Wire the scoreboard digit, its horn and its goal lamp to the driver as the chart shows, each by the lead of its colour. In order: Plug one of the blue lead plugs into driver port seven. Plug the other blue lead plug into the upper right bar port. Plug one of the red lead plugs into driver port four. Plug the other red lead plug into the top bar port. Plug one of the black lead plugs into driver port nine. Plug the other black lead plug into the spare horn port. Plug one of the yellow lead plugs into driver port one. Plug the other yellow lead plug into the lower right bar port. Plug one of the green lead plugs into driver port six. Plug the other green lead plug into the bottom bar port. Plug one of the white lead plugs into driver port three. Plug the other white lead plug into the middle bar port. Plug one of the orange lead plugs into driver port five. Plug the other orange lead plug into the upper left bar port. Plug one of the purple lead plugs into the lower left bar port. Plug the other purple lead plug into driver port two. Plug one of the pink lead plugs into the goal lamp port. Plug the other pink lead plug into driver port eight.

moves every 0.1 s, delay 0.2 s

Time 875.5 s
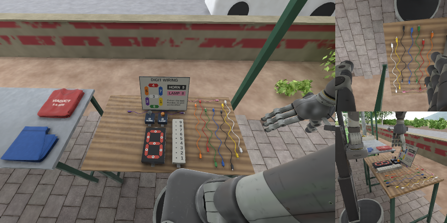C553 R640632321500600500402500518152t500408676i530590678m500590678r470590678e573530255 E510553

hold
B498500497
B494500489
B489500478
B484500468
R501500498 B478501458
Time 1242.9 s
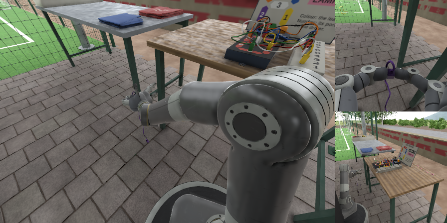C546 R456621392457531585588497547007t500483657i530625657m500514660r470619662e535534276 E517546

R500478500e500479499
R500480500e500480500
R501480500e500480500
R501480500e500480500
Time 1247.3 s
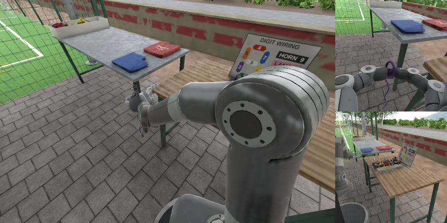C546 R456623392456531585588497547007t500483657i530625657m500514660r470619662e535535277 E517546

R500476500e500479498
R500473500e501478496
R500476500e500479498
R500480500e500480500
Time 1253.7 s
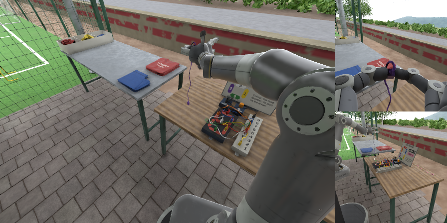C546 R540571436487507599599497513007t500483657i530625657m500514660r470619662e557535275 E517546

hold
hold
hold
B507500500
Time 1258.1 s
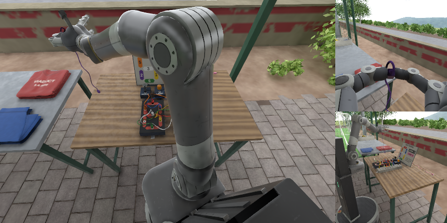C553 R387569407423506564564497577007t500483657i530625657m500514660r470619662e509532301 E474553

hold
hold
hold
hold
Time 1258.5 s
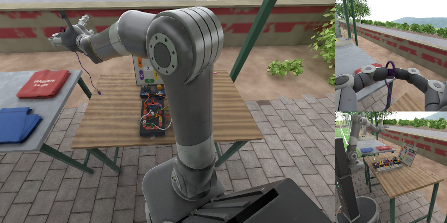C553 R387569407423506564564497577007t500483657i530625657m500514660r470619662e509532301 E474553

hold
hold
hold
hold
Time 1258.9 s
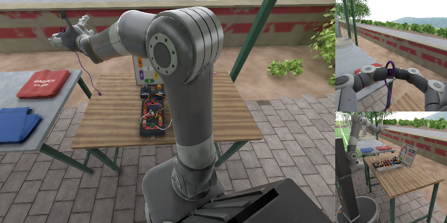C553 R387569407423506564564497577007t500483657i530625657m500514660r470619662e509532301 E474553

hold
hold
hold
hold
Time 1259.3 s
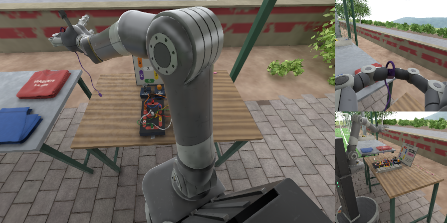C553 R387569407423506564564497577007t500483657i530625657m500514660r470619662e509532301 E474553

hold
hold
hold
hold
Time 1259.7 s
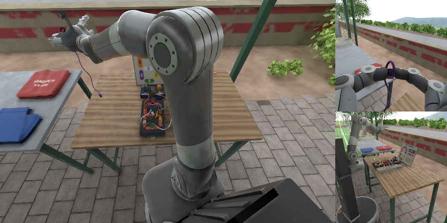C553 R387569407423506564564497577007t500483657i530625657m500514660r470619662e509532301 E474553

hold
hold
hold
hold
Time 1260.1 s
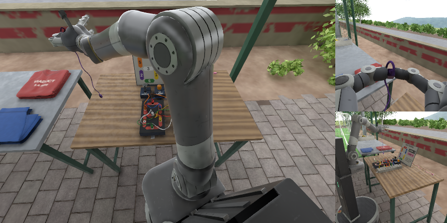C553 R387569407423506564564497577007t500483657i530625657m500514660r470619662e509532301 E474553

hold
hold
hold
hold
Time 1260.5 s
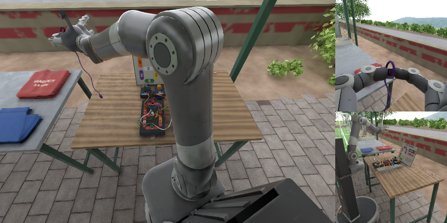C553 R387569407423506564564497577007t500483657i530625657m500514660r470619662e509532301 E474553

hold
hold
hold
hold
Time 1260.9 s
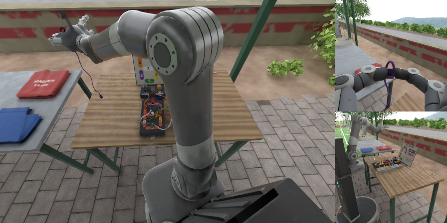C553 R387569407423506564564497577007t500483657i530625657m500514660r470619662e509532301 E474553

hold
hold
hold
hold
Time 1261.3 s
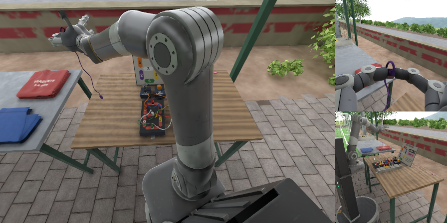C553 R387569407423506564564497577007t500483657i530625657m500514660r470619662e509532301 E474553

hold
hold
hold
hold
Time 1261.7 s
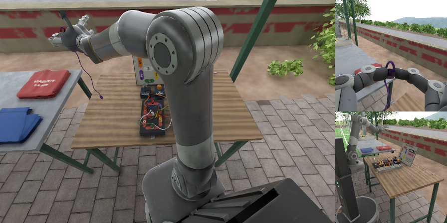C553 R387569407423506564564497577007t500483657i530625657m500514660r470619662e509532301 E474553

hold
hold
R503509497499503499500
R508519493499506499500
R511527489498509498500
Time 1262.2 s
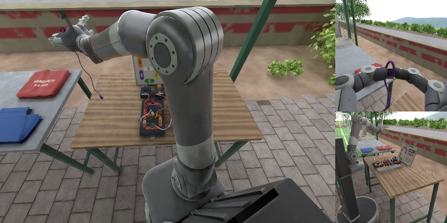C553 R387570406424507565565497576007t500483657i530625657m500514660r470619662e509532300 E474553

R515531487497511497500
R517532485497513497500
R518530485497514497500
R518529484496514497500
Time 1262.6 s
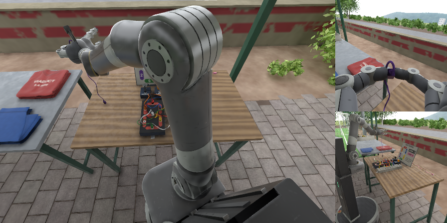C553 R393583401436512576576497565007t500483657i530625657m500514660r470619662e507530293 E474553

R519528484495515497500
R520527482495517497500
R521528480494518497500
R523530479493519497500
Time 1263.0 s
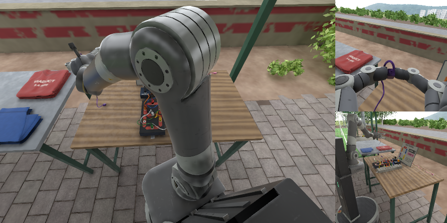C553 R402596394455519587589497546007t500483657i530625657m500514660r470619662e504530289 E474553

R525529478493521497500
R526530476492523497500
R527530475492524498500
R527530476492524499500
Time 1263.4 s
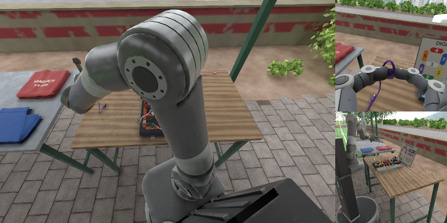C553 R414609384484530594598497518007t500483657i530625657m500514660r470619662e500531288 E474553

R527530477492524500500
R527531478492524500500
R527532479492523501500
R526533481492523502500
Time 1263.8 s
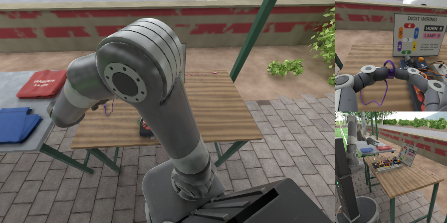C553 R427623373517542589598497483007t500483657i530625657m500514660r470619662e491534290 E474553

R527534483492523502500
R527535484493522503500
R526536485494520503500
R526537487494519503500
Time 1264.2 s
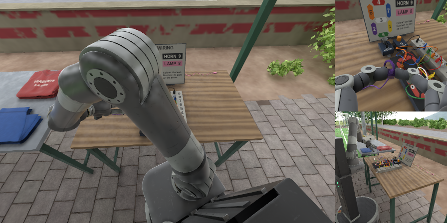C553 R440638364543552574588497452007t500483657i530625657m500514660r470619662e483538293 E474553

R525536489495518503500
R524534491496516504500
R521531492496513503500
R518528494497510502500
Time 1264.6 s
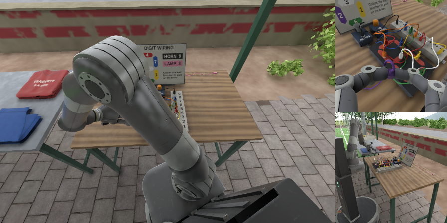C553 R451654359557559557572497431007t500483657i530625657m500514660r470619662e477542297 E474553

R514523496498506502500e497506511
R511517496499504502500
R507510498499502501500
hold
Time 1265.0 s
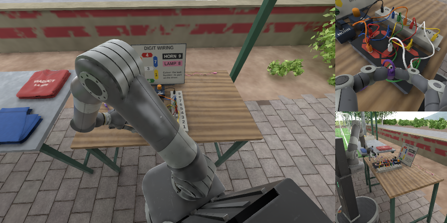C553 R458664356561562549564497423007t500483657i530625657m500514660r470619662e475545302 E474553

R500501500
hold
hold
R502501502
R505503505
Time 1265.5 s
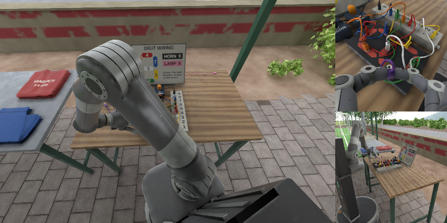C553 R459666356561563548564497423007t500483657i530625657m500514660r470619662e475546302 E474553

R509507507
R511510509
R511511510
R510511509
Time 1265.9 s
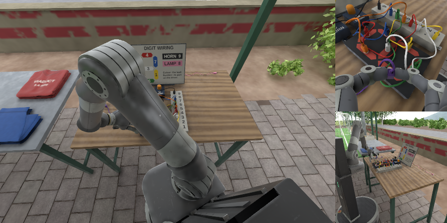C553 R462669359561563548564496423007t500483657i530625657m500514660r470619662e475546304 E474553

R509511507
R507511505
R504510503
R502509502
